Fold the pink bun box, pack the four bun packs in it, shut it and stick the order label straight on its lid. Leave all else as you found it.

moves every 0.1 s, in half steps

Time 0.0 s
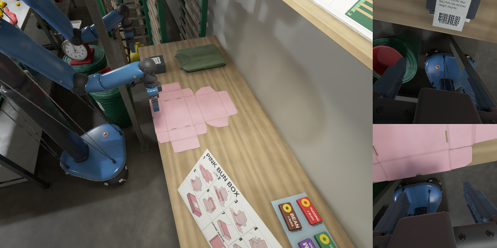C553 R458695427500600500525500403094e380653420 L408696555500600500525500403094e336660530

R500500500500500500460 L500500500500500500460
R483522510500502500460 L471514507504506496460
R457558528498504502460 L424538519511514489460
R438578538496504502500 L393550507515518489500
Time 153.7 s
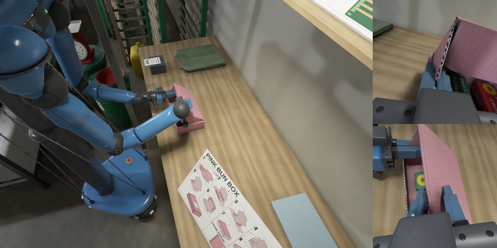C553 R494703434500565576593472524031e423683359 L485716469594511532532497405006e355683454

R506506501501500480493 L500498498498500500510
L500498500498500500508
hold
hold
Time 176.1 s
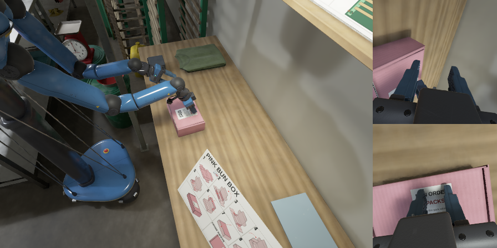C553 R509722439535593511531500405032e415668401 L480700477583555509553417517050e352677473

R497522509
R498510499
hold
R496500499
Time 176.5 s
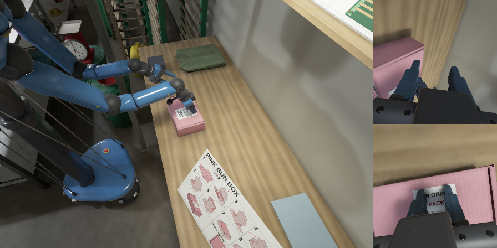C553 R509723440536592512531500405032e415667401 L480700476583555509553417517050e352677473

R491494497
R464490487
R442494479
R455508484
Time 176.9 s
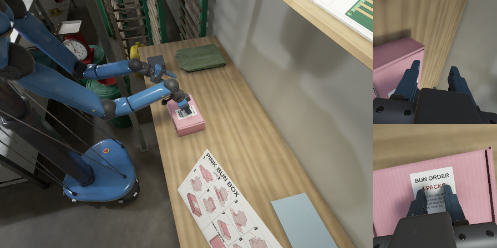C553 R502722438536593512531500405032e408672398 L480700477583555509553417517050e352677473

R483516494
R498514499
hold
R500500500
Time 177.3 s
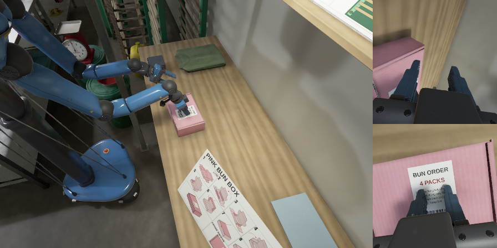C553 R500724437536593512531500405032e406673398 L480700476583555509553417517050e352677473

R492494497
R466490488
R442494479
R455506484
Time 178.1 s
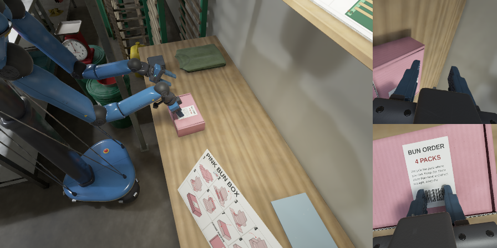C553 R491724434536593512531500405032e398678394 L480700476583555509553417517050e352677473

R496488499499500502540
R487462493500500500540
R478438486500500500540
R473430474500500500540
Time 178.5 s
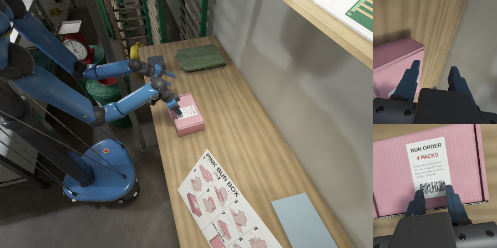C553 R488715431535593512531500405044e396679393 L480700477583555509553417517050e352677473

R475428463500500500540
R476428460500502500534
R479434463
R487460476
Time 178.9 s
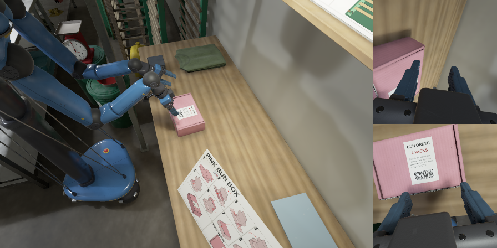C553 R483700423536593512531500405085e394680391 L480700476583555509553417517050e352677473

hold
hold
R500498500
hold
hold
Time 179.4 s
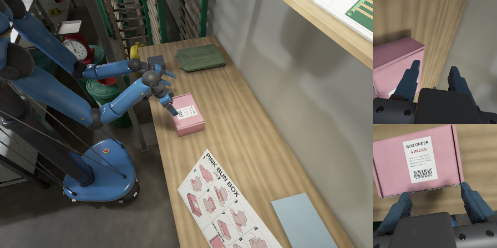C553 R482699423536593511531500405085e394680391 L480700477583555509553417517050e352677473

hold
hold
hold
hold
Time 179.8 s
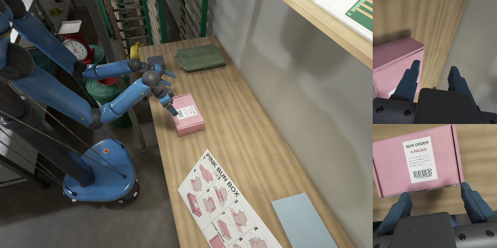C553 R482699423536593511531500405085e394680391 L480700477583555509553417517050e352677473

hold
hold
hold
hold
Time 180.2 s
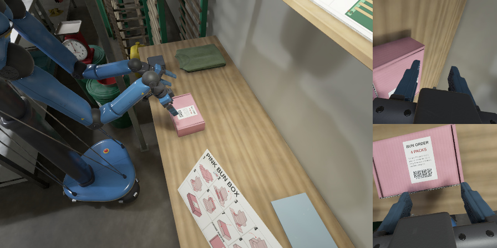C553 R482699423536593511531500405085e394680391 L480700477583555509553417517050e352677473

done
